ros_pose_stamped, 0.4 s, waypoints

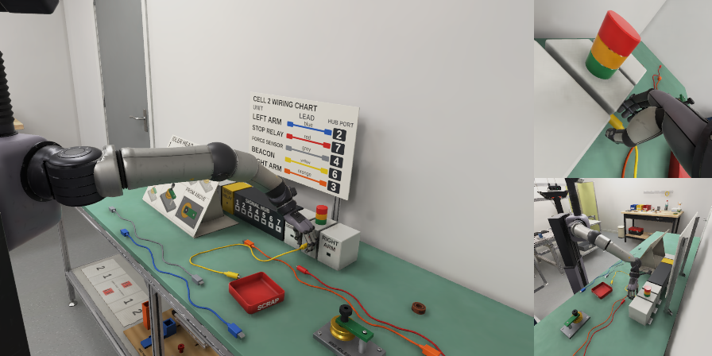R 487 -574 50, 14 -9 -99, -49 -87 1, 31, tips 13 18 104, 18 61 105, 3 61 105, -11 62 102. Base. Camera -490 -650 585, 93 20 -32, 22 -97 4
pose: {position: {x: 0.4869, y: -0.5736, z: 0.0500}, orientation: {x: 0.964, y: -0.250, z: 0.081, w: 0.026}}
gripper: {position: 0.0311}
thumb: {thumb_x: 0.0128, thumb_y: 0.0177, thumb_z: 0.1044}
index: {index_x: 0.0179, index_y: 0.0613, index_z: 0.1051}
middle: {middle_x: 0.0032, middle_y: 0.0615, middle_z: 0.1052}
ring: {ring_x: -0.0105, ring_y: 0.0620, ring_z: 0.1025}
base: {forward: 0.0000, left: 0.0000, turn_left: 0.000}

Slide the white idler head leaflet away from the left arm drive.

pose: {position: {x: 0.5117, y: -0.5258, z: 0.2030}, orientation: {x: 0.982, y: -0.104, z: 0.138, w: 0.073}}
gripper: {position: 0.0348}
thumb: {thumb_x: 0.0129, thumb_y: 0.0156, thumb_z: 0.1044}
index: {index_x: 0.0179, index_y: 0.0632, index_z: 0.1050}
middle: {middle_x: 0.0033, middle_y: 0.0634, middle_z: 0.1051}
ring: {ring_x: -0.0104, ring_y: 0.0637, ring_z: 0.1024}
